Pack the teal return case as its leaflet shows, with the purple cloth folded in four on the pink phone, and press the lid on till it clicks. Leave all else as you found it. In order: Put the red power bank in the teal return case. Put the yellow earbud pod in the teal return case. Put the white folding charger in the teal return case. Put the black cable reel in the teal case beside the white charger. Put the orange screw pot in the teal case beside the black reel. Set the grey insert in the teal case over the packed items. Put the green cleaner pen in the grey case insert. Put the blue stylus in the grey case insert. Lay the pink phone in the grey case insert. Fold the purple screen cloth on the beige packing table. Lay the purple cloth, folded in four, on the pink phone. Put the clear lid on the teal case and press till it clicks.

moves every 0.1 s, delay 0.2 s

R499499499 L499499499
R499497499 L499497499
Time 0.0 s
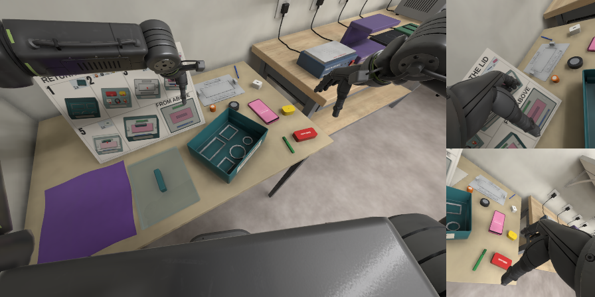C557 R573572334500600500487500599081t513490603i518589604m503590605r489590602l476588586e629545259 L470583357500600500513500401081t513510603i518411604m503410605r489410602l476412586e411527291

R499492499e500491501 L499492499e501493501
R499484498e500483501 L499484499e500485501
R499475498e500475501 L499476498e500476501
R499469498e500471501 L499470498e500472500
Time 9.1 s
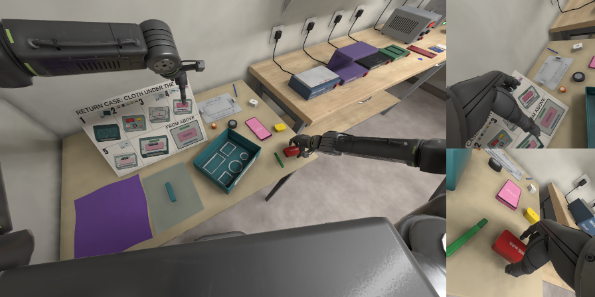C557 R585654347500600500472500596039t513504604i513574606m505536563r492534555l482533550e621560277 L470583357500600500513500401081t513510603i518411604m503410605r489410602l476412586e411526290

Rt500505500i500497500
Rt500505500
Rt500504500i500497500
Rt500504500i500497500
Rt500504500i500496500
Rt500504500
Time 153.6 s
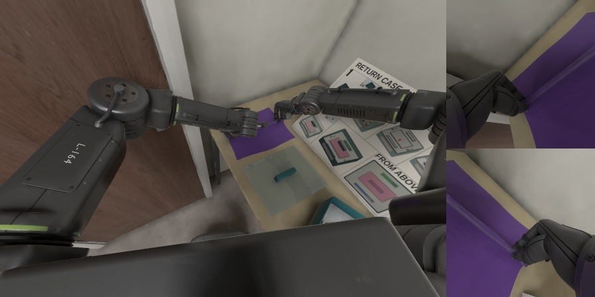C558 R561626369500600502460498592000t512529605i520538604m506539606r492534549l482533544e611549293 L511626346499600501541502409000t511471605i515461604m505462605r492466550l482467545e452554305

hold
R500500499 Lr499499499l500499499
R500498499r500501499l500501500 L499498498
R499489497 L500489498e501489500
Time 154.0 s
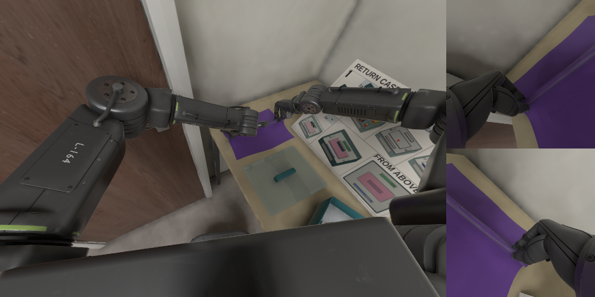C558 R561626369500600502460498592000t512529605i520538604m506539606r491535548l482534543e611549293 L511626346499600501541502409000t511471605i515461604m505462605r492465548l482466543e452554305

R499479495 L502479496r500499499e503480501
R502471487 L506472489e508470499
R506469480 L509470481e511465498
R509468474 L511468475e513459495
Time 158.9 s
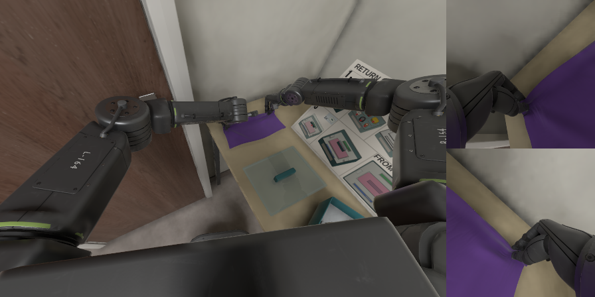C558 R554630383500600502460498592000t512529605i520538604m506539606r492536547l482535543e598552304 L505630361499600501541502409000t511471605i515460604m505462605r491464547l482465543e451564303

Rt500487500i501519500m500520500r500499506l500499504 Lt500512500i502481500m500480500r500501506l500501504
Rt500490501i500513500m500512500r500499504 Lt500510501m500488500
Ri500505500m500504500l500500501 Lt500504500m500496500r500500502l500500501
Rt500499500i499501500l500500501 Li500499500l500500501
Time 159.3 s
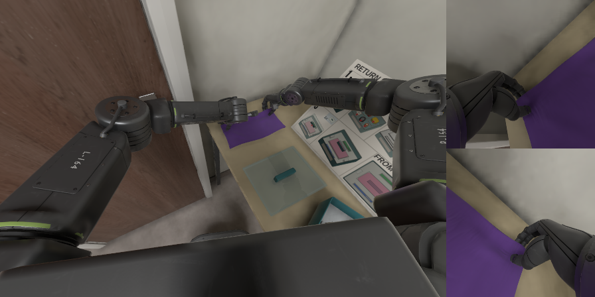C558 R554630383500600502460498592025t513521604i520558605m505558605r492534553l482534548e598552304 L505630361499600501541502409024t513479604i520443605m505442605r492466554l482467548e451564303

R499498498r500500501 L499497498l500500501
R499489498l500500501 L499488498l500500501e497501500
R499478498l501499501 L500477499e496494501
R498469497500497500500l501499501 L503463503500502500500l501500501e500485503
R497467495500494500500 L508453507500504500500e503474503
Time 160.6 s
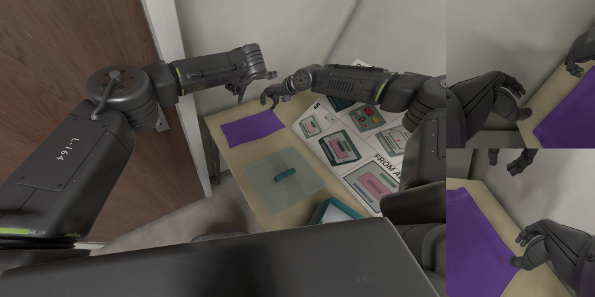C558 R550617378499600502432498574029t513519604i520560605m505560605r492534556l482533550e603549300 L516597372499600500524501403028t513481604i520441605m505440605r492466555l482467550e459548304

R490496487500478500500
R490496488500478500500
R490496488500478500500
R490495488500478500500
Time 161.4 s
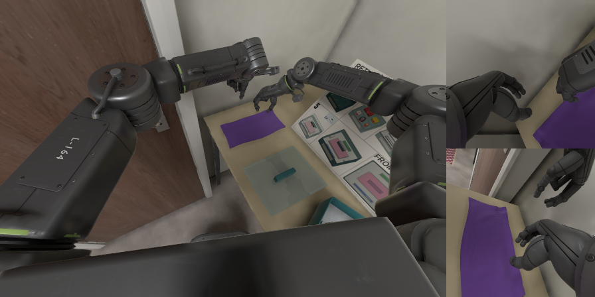C558 R543614370498600501404498528029t513519604i520560605m505560605r492534556l482533550e601555302 L517596372500600501523501403028t513481604i520441605m505440605r492466555l482467550e460547304

R490496488500478500500
R490496488500478500500
R490496487500478500500
R490496487500478500500
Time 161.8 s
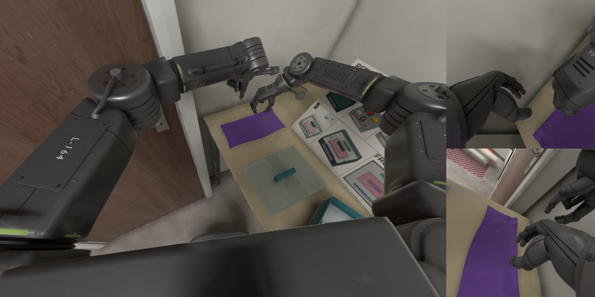C558 R540613366498600501400498500029t513519604i520560605m505560605r492534556l482533550e598555304 L517596372500600501523501403028t513481604i520441605m505440605r492466555l482467550e460547304

R490496488500478500500
R491499489500479500500
R493508491500485500500
R496517494500491500500
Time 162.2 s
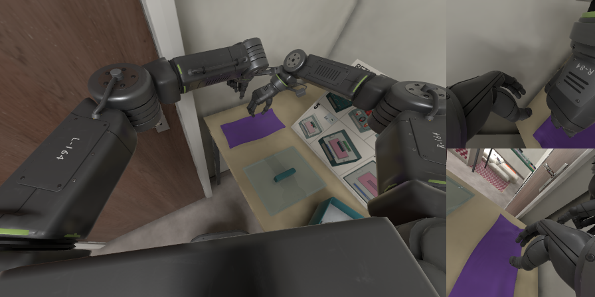C558 R536612362497600500404497473029t513519604i520560605m505560605r492534556l482533550e594556307 L517596372500600501523501403028t513481604i520441605m505440605r492466555l482467550e460547304

R498517496e493506503
R499510498
hold
hold
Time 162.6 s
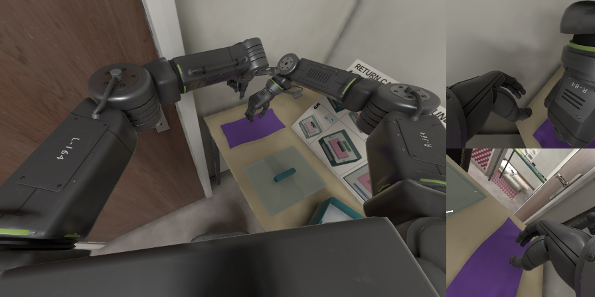C558 R535616360497600499409497460029t513519604i520560605m505560605r492534556l482533550e590559308 L518596372500600501523501403028t513481604i520441605m505440605r492466555l482467550e460547304

hold
R497507508499501500500t500494500i500505500m500506500
R496516516499501499500t500491500i500508500m500509500
R496523515i500507500
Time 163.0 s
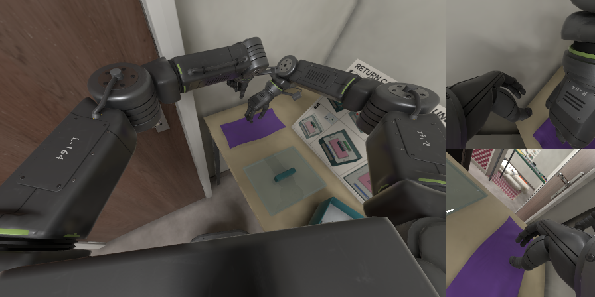C558 R535617360497600500409497460029t513519604i520560605m505560605r492534556l482533550e590558308 L517595372500600501523501403028t513481604i520441605m505440605r492466555l482467550e460547304

R497526508
R499522501
R500518498
R500513498
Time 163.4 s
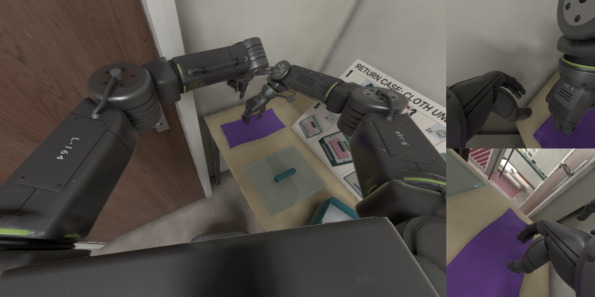C558 R534625365498600498408497460045t513510604i520568605m505569605r492534556l482533550e583563311 L518596372500600501523501403028t513481604i520441605m505440605r492466555l482467550e461547304

R499511498
R499506499
hold
hold
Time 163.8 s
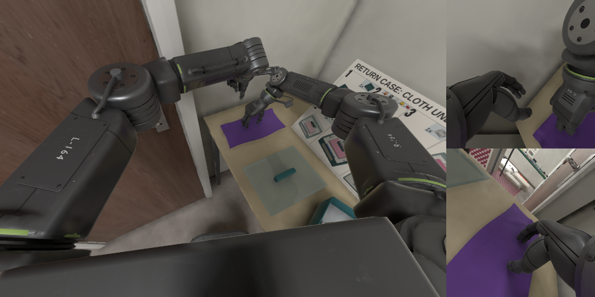C558 R534630365498600498408497460046t513510604i520568605m505569605r492534556l482533550e581566311 L518595372500600501523501403028t513481604i520441605m505440605r492466555l482467550e460547304

Rt499500500
hold
Rt499504500i500497500m500497500
Rt499506500i500495500m500495500
Ri500495500m500495500
R499501498i500495500m500495500
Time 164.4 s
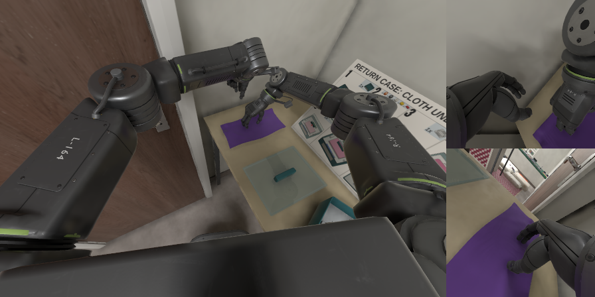C557 R534630365498600499408498460044t513511604i520567605m505567605r492534556l482533550e581566311 L518595372500600501523501403028t513481604i520441605m505440605r492466555l482467550e460547304

Rt500504500i500495500m500495500
Rt500504500i500495500m500495500
Rt500504500i500495500m500495500
Rt500505500i500495500m500495500
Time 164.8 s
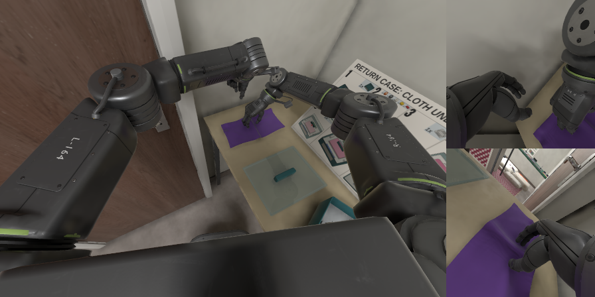C558 R534630365498600499408498460034t512514604i520560605m505561605r492534556l482533550e581566311 L518595372500600501523501403028t513481604i520441605m505440605r492466555l482467550e460547304

Ri500495500m500495500
Rt501505500i500494500m500495500
Rt501505500i500494500m500495500
Rt501505500i500494500m500495500
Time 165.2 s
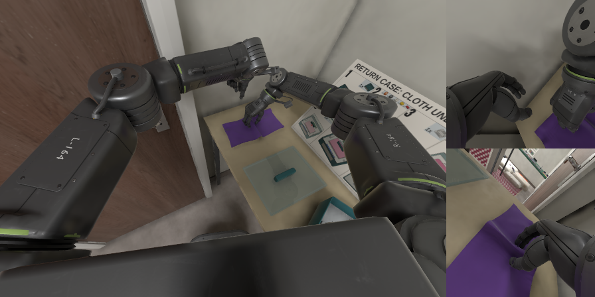C557 R534630365498600499408498460024t512518604i520554606m505555605r492534556l482533550e581566311 L518595372500600501523501403028t513481604i520441605m505440605r492466555l482467550e460547304

Rt500505500i500494500m500495500
Rt500505500i500494500m500495500
Rt500506500i500493499m500495500
Rt500506500i500493499m500495500
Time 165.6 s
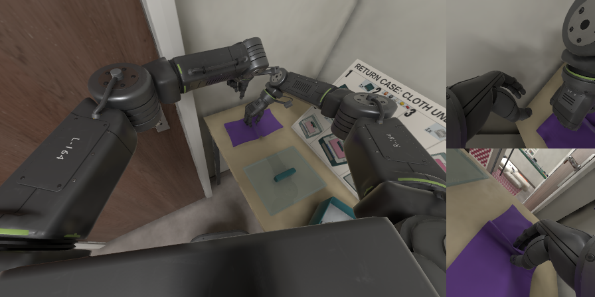C557 R534630365498600499408498460013t512522605i520547606m505548605r492534556l482533550e581566311 L518595372500600501523501403028t513481604i520441605m505440605r492466555l482467550e460547304

Rt500506500i500494499m500495500
Rt500506500m500495500
Rt500507500m500494500
Rt501508498i499497499m499497498
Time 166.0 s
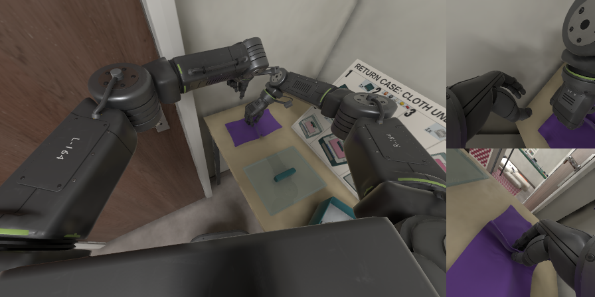C557 R534630365498600499408498460002t512527605i520540605m506543606r492534556l482533550e581566311 L518595372500600501523501403028t513481604i520441605m505440605r492466555l482467550e460547304

Rt502516495i498494498m499493496r500500498l500500499
Rt502523491i496491496m498489494l500500498
Rt503524491r500500497l501500498
Rl501500498
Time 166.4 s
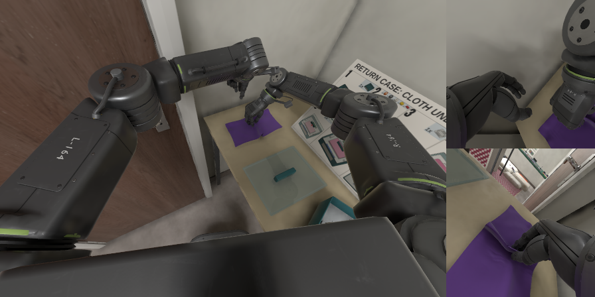C557 R534630365498600499408498460001t512527605i521539605m506542606r492534555l482533549e581566312 L518595372500600501523501403028t513481604i520441605m505440605r492466555l482467550e461547304

R500501499i498490495r500500498l501500498
R500497499r500500498l500500498
R500492499r500500498l500500498
R500488498i495492496r500500498l500500498
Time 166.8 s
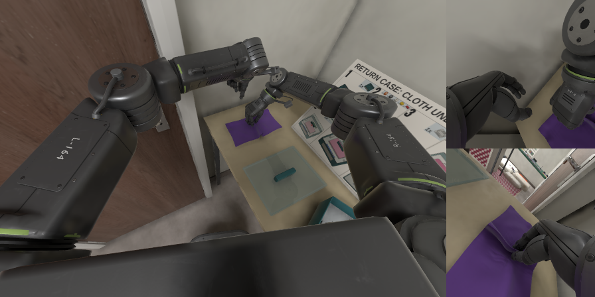C557 R534630365498600499408498460000t512527605i521539605m507541606r492534552l483533547e581566312 L518595372500600501523501403028t513481604i520441605m505440605r492466555l482467550e461547304

R499486498r500500498
R499489498r500500498l500501498
Ri496491496r500501498
hold
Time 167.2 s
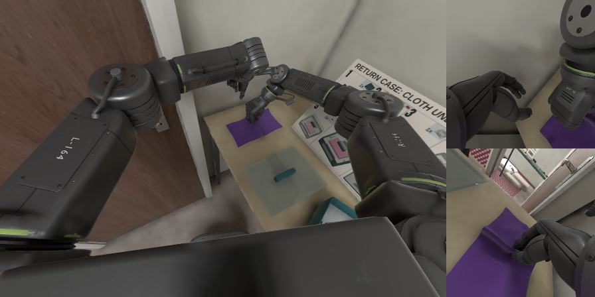C558 R534627365498600499408498460000t512528605i520539605m507541607r492533549l482533544e582565311 L518595372500600501523501403028t513481604i520441605m505440605r492466555l482467550e460547304

Ri498489495l500501499
Rr500501499
hold
Rr499501499
R499491498r499501500e499494502
R499479498e502488502
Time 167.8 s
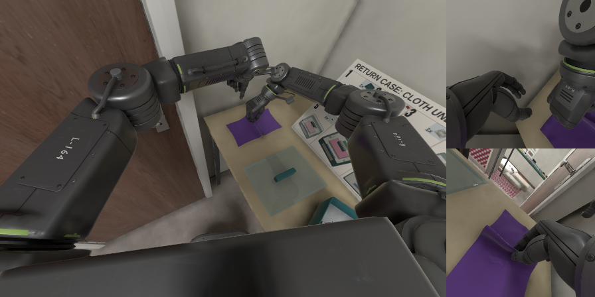C558 R534626365498600499408498460000t512528605i516540605m506540606r492535547l482535543e582564311 L518595372500600501523501403028t513481604i520441605m505440605r492466555l482467550e460547304

R499466499r500501500e505482500
R500457499e505476501
R500452499e505472500
R499450498e503471501
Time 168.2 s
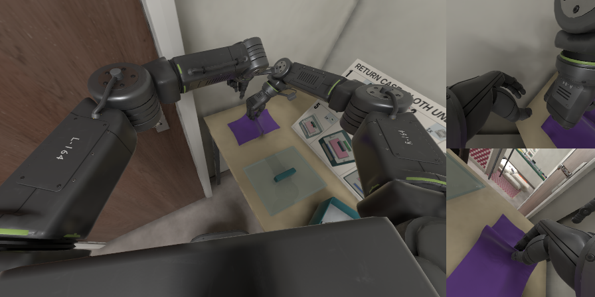C558 R534620365498600499408498460000t512528605i516540605m506540606r491536547l482535542e584560311 L518595372500600501523501403028t513481604i520441605m505440605r492466555l482467550e460547304

R499450498e501471500 Le502501499
R499450498e498466501
R499460498e496468500
R499475499
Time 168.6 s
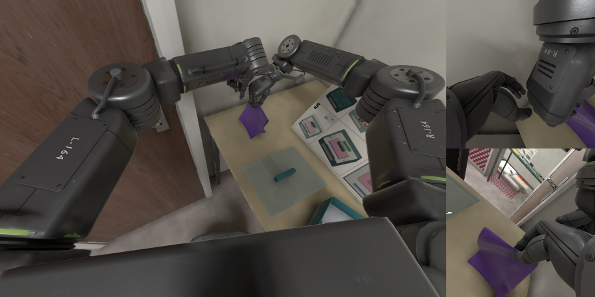C558 R534603365498600499408498460000t512528605i516540605m506540606r491536547l482535542e586550311 L517595372500600501523501403028t513481604i520441605m505440605r492466555l482467550e460547304

R500490499
R500497499
hold
R499499498
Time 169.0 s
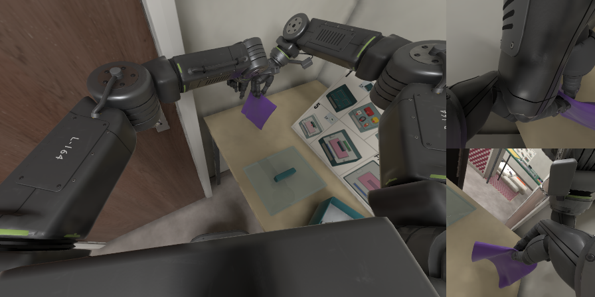C558 R534593365498600499408498460000t512528605i516540605m506540606r491536547l482535542e586541311 L518595372500600501523501403028t513481604i520441605m505440605r492466555l482467550e460547304

hold
hold
hold
hold
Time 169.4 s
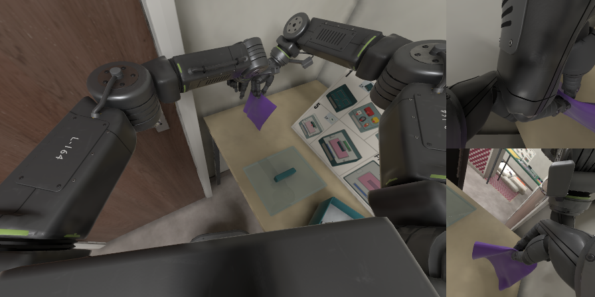C558 R534592365498600499408498460000t512528605i516540605m506540606r491536547l482535542e586541311 L518595372500600501523501403028t513481604i520441605m505440605r492466555l482467550e460547304

hold
hold
hold
hold
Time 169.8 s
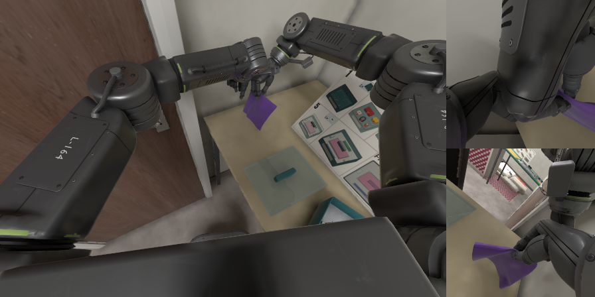C558 R534592365498600499408498460000t512528605i516540605m506540606r491536547l482535542e586541311 L518595372500600501523501403028t513481604i520441605m505440605r492466555l482467550e460547304

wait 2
R499498499 L499498499
R499493499e497494501 L499493499e503497499
R499486498e497488502 L499486499e502490500
R499479498e497480501 L498479498e501482500
R499473498e497478501 L498473498e502478500
R499472498e497478501 L499473498e502478500
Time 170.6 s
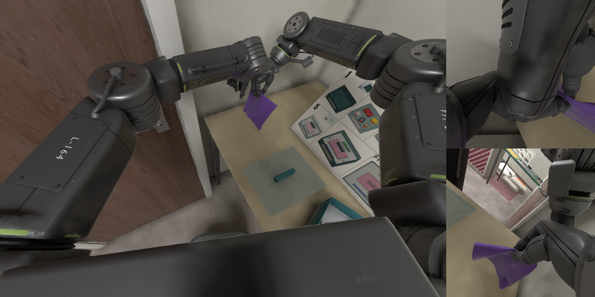C558 R534592365498600499408497460000t512528605i516540605m506540606r491536547l482535542e586541310 L518595372500600501523501403028t513481604i520441605m505440605r492466555l482467550e460547304

R499474498e498480501 L499474498e502478500
R500476499e497479502 L499476498e503479500
R500477499e497479502 L499476499e503479500
R499476499e497478502 L499476499e503478500
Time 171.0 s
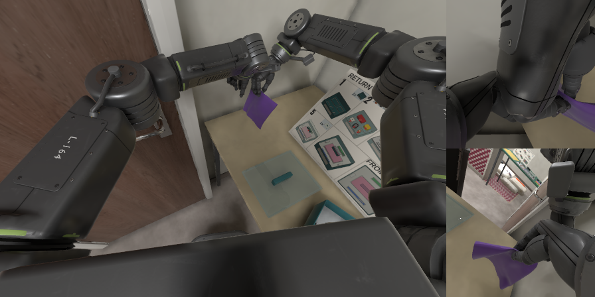C558 R534590365498600499408498460000t512528605i516540605m506540606r491536547l482535542e586540310 L517593372500600501523501403028t513481604i520441605m505440605r492466555l482467550e460546304

R499475498e497477502 L499475498e503477500
R499475498e497478502 L499476498e502478500
R499475498e497478502 L499476498e502478500
R499475498e497477502 L499475499e503477500
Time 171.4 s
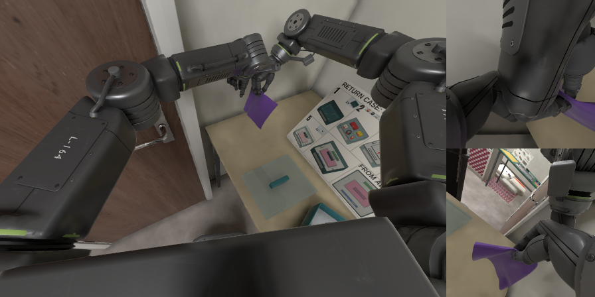C558 R534591365498600499408498460000t512528605i516540605m506540606r491536547l482535542e586540310 L517594372500600501523501403028t513481604i520441605m505440605r492466555l482467550e460546304

R499476498e497477502 L499475499e503477500
R499476498e497477502 L499475498e503477500
R499475498e497477502 L499475498e502477500
R499473498e497476502 L498474498e502475500
